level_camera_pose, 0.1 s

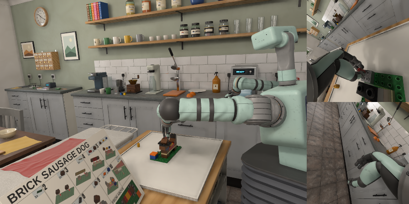R 489 389 1444, -2 100 2, -29 -2 96, 40, tips 13 13 104, 20 66 105, 5 66 105. L 52 478 1166, 2 100 2, 28 2 -96, 7, tips 12 -29 104, 20 -45 105, 5 -51 105. Base. Camera 1385, -1 22 98, 100 6 0
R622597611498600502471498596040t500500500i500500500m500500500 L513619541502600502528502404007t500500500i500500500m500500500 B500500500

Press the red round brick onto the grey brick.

R622597611498600502471498596041 L513620542502600502528502404000t500489496i499504498m500506497
